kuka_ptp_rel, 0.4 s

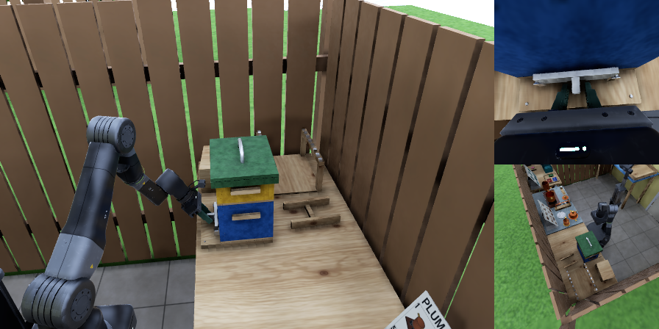R joints -73 57 87 -60 39 -60, 375 524 45, 57 3 -82, 5 -100 0, 30. Torso joints 384. Base. Camera 495 -577 948, 3 85 -52, 100 -5 -3

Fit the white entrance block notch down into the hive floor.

PTP_REL {A1 -3.07, A2 -4.92, A3 1.40, A4 4.76, A5 3.51, A6 -3.06}
GRIP(70.3)
